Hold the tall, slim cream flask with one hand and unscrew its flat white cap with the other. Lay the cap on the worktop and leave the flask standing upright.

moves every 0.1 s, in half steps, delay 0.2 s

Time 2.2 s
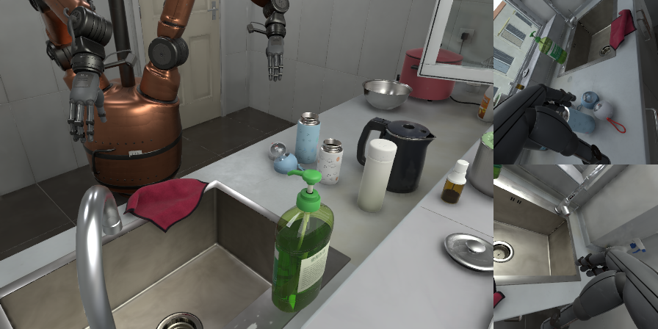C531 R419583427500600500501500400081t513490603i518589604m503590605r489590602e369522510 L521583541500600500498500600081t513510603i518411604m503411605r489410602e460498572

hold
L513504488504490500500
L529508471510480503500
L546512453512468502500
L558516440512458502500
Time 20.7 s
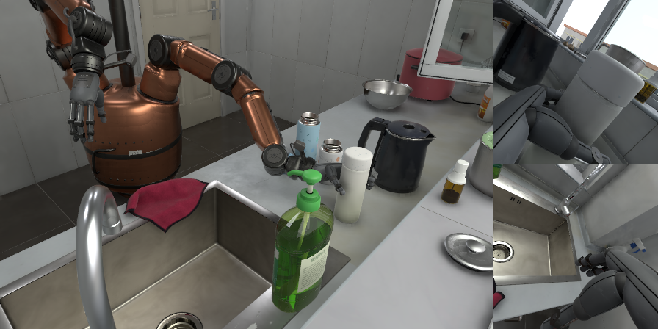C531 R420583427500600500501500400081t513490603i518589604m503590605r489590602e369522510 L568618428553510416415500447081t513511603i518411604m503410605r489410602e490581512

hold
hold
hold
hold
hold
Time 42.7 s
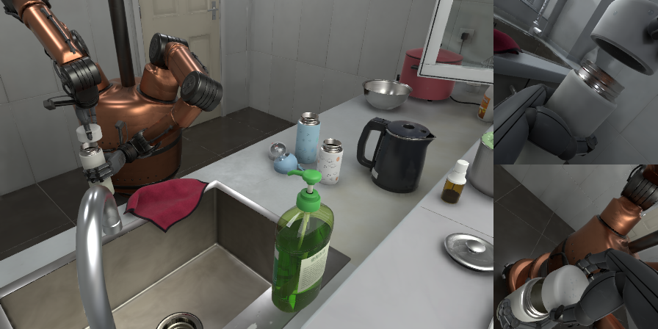C531 R389609479500600500459500591056t511504605i518571605m503572605r490567602e357527503 L386637474408510461461500592036t513485603i518435604m503438604r489435601e469585498

R500474500500528500500 L560444426
R498486501500528500500 L548426431500498500500e518400518
R498492501500528500500 L528408441500488500500
R498498501500530500500 L515398451499480498500
R501500502500532500500 L524402453497472499500
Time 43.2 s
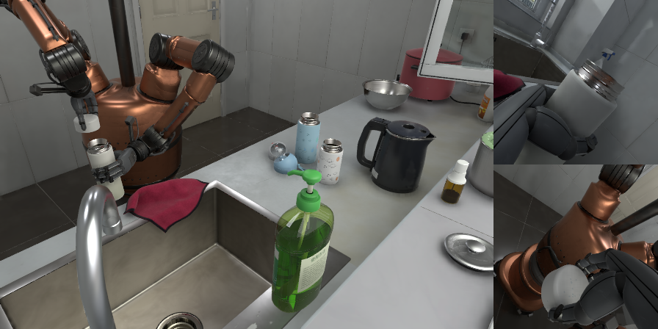C531 R390602479500600500483500599056t512504605i518571605m503572605r490567602e353524505 L400623456409510460460500591036t513485603i518435604m503438604r489435601e478565502

R501498502500532500500 L542414450498466501500
R500498500500532500500 L568436449498464501500
R500500500500532500500 L587458447498464501500
R501500502500534500500 L599478451498462501500
R501498502499534498500 L601492457497462499500
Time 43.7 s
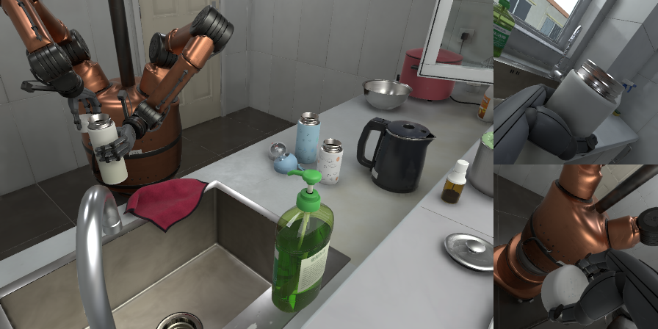C531 R390602479500600500514500599056t512504605i518571605m503572605r490567602e349522506 L413601441424509435435501576036t513485603i518435604m503438604r489435601e477544508

R498498501499534498500 L604496464497464499500
R498498501500534500500 L606498470498464501500
R501500502500536500500 L611498476498464501500
R503500503500536500500e491486515 L610498483497464499500
R519504505500534500500 L610498490497464499500
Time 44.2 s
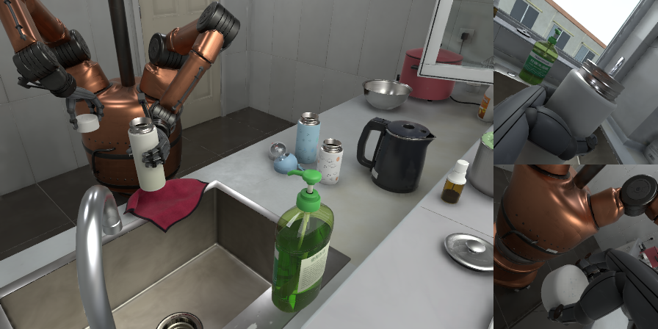C531 R390602479500600500545500589056t512504605i518571605m503572605r490567602e344519508 L442599430451507413413502550036t513485603i518435604m503438604r489435601e481542512

R541508509500534500500 L610498494498464501500
R564516515500534500500 L611500498498464501500
R583522518500534500500t504544488 L613498502498464501500
R597526521500534500500 L614498503498464501500i499521497r501508498
R607526524499534498500 L612498504498464501500
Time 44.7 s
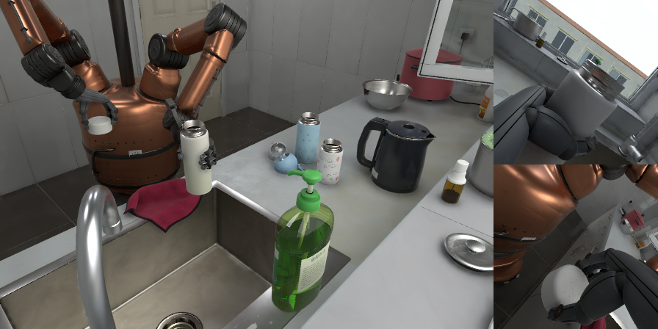C531 R400605481499600500572500569056t513504605i518571605m503572605r490567602e344517511 L474599427482505402402502518036t513485603i518435604m503438604r489435601e486543516

R609526525499532498500 L609500503498464501500
R610528522500532500500e569514500 L611500502499464498500
R610528516500532500500e574518502 L611500502499464498500
R613526512499532498500e576522501 L611498502498464501500
R613524508499530498500 L611498502498464501500
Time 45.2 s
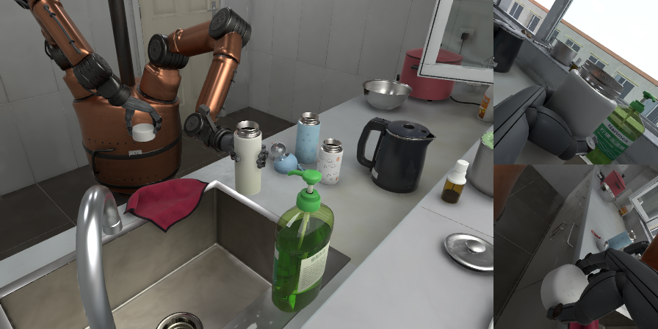C531 R430613487499600500590501544056t514504605i518572605m503572605r490566602e359520509 L506599427516503401401502484036t513485603i518434604m503438604r489435601e489546518

R613522502500528500500t501544488i498475495m501485497 L609498503498464501500
R613524497500528500500 L611500502498464501500
R612524493499526498500 L611502502498466501500
R606528489499524498500 L611508502500480500500
R599532490500524500500 L609516503
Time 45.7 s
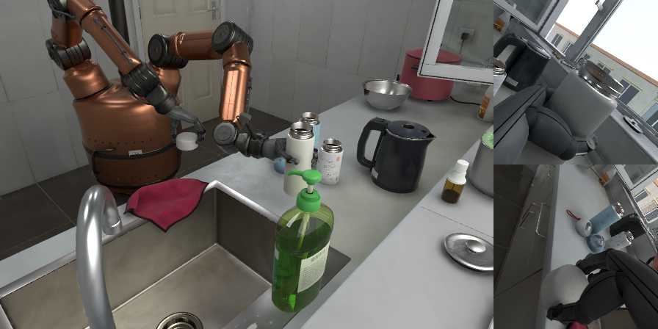C531 R461620487499600500598501517056t514504605i517572605m503572605r490566602e382528512 L538599428548501412412501452036t513485603i518434604m503438604r489435601e491555516

R582540490500522500500 L599532505
R564544493499518498500 L581546504500500500500
R543548495499512498500t500544488 L552556500
R527544498 L524558501
R514536498 L507548501
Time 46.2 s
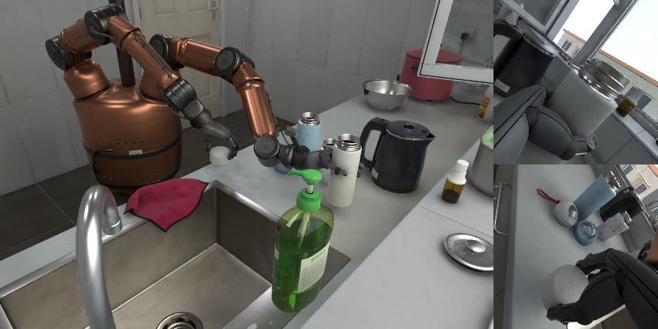C531 R484631485500600500600500498056t514504605i517572605m503572605r490566602e402544517 L565608428554501416416501446036t513485603i518434604m503438604r489435601e492571514

R508526499 L500534500
R503514501 L496516500
hold
L498504501
hold
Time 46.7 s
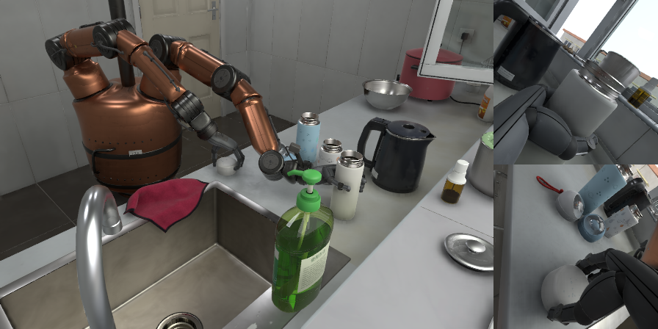C531 R487639485500600500600500497056t513504605i517572605m503572605r490566602e406554517 L567617428553501415415501447036t513485603i518434604m503438604r490435601e490584512

hold
hold
hold
R500500500t500544489
R500504500
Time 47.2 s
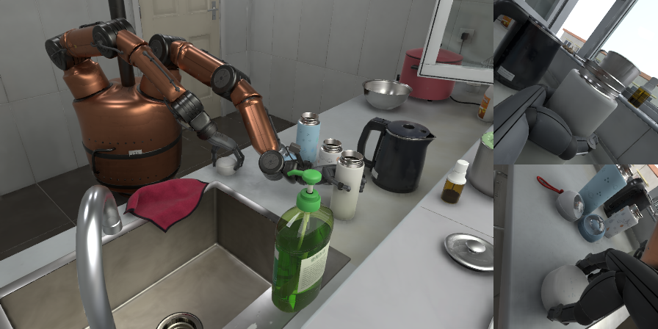C531 R487639485500600500600500497056t513504605i517572605m503572605r490566602e406553517 L567617428553501415415501447036t514485603i518434604m503438604r490436601e490584512

R500508500
R500510500
R498498501 L500498500
R498498501 Lt502465490i498522497r501507498
hold
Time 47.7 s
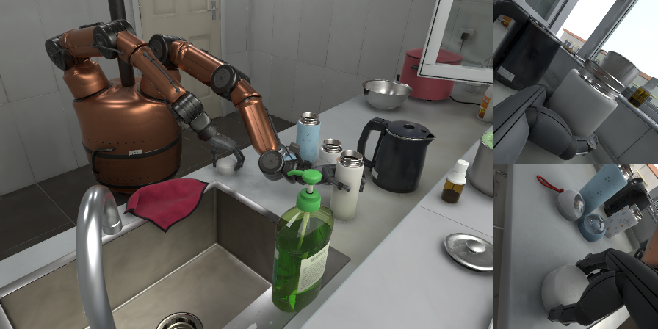C531 R487639484500600500600500497056t512504605i517571605m503572605r490567602e406554517 L567617428553501415415501447036t514485603i518434604m503438604r490435601e490584512

hold
hold
hold
R500500500500502500500t500524498i499487499m501492499r500497500 L499500503t501481497i500511499m500504499r501504499
Rt501500500i500499500m500499500r500499500 L499500503500498500500t501500500i500500501m500500501r500500501
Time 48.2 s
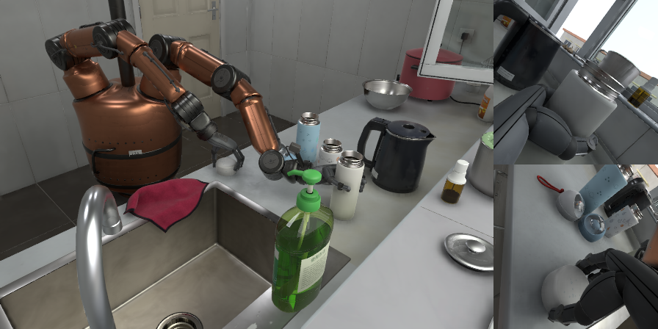C531 R487639484500600500600500497056t512504605i517571605m503572605r490567602e406554517 L567617428553502415415501447037t513486603i516434604m503439604r490436601e490583512

R500498500500502500500t500498500i500502500m500502500r500502500 L499500503500496500500t500502500i500498500m500498500r500498500
R500498500500502500500t500497500i500504500m500504500r500505500 L496500502t500503500i500497500m500496500r500496500
R500496500500504500500t500491499i500511500m500511500r500515500 L497500503t500508501i500491500m500487500r500490500
R500494500t500485497i500515499m500517500r500522500 Lt500519501i500481500m500474501r500475500
R498488501500502500500t500490498i500510499m500513499 L499496503t500522498i501482499r500482501
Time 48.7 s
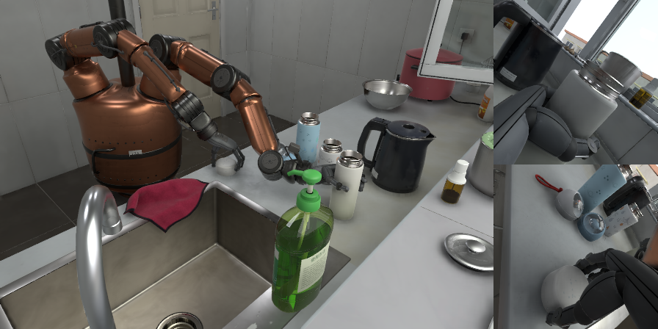C531 R487639484500600500600500495064t512499604i518575605m503575605r489570602e406554517 L567617429555502416416501445046t513491603i517429604m503435604r490432601e490583512

R498482501500502500500t500496499i500506498m500506499 L499492503t500514498
R501472502500502500500t500501501i500502500 L497484503t500504499r500497500
R499460503500502500500 L497476503
R494450502500502500500 L499458503r500498500
R487440501500504500500 L497440503
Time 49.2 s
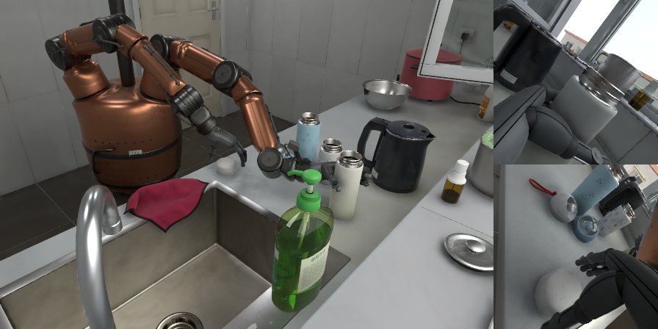C531 R487634484500600500600500493081t512488603i518589604m503590605r489590602e406550519 L566615429555502416416501445081t513512603i517412605m503411605r490411602e491581513

R469436504 L494422507
R450438510 L491414515
R433446510500502500500 L483416528i500498499
R422456510 L472428544
R420468511500502500500 L463446558i500498499
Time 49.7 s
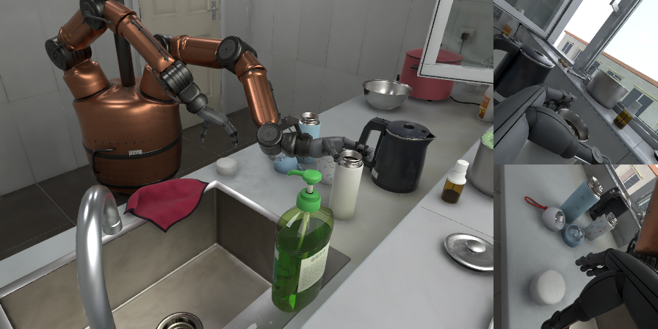C531 R479618486500600500600500490081t512489603i518589604m503590605r489590602e400535521 L565597432555502416416501445081t513511603i517412605m503410605r490410602e494564517

R427476510501502502500 L457462565
R447484508501502502500 L463478558
R467490505500502500500 L472488544
R484496502 L486496523
hold
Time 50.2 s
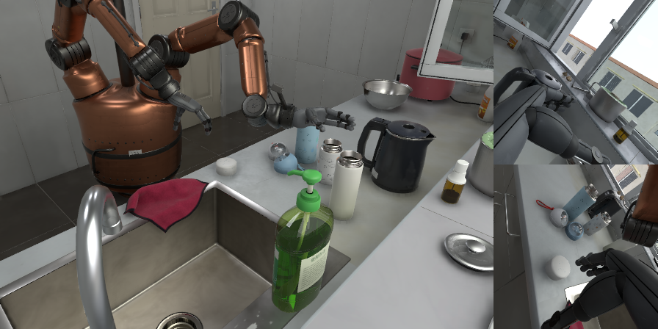C531 R461611488500600500599500488081t512489603i518589604m503590605r489590602e384520520 L555585447555502416416501445081t513511603i517414605m503410605r490410602e495542528

L500500500
hold
hold
hold
hold
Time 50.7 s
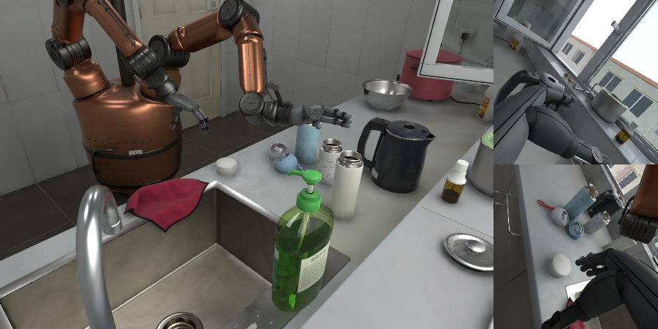C531 R460611488500600500599500487081t512489603i518589604m503590605r489590602e382519520 L554585449555502416416501445081t513511603i517414605m503410605r490410602e495540530

hold
hold
hold
hold
hold
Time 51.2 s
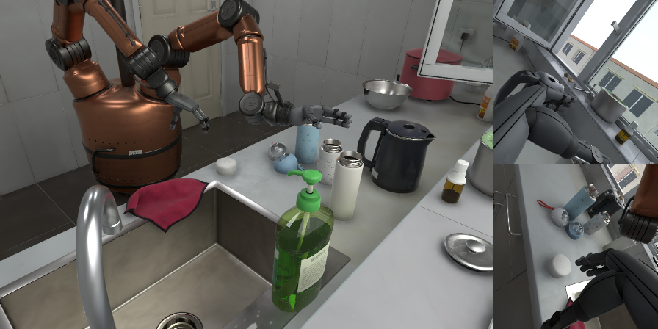C531 R460611488500600500599500487081t512489603i518589604m503590605r489590602e382519520 L554585449555502416416501445081t513511603i517414605m503410605r490410602e495540530

hold
hold
hold
hold
hold
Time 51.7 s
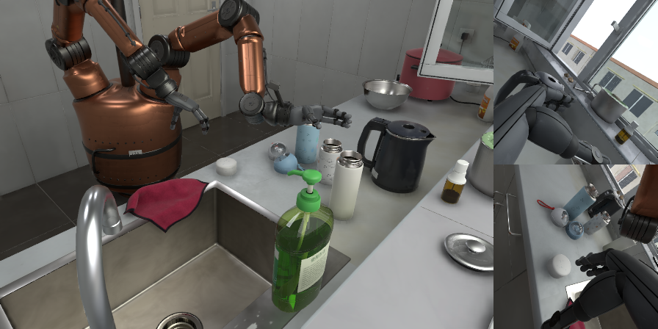C531 R460611488500600500599500487081t512489603i518589604m503590605r489590602e382519520 L554585449555502416416501445081t513511603i517413605m503410605r490410602e495540530

hold
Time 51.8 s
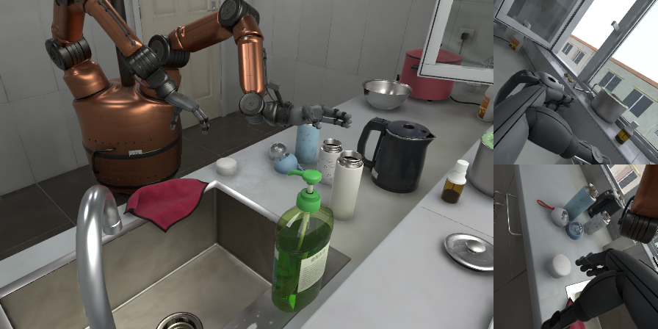C531 R460611488500600500599500487081t512489603i518589604m503590605r489590602e382519520 L554585449555502416416501445081t513511603i517413605m503410605r490410602e495540530

hold
hold
hold
hold
hold
Li500498499
done
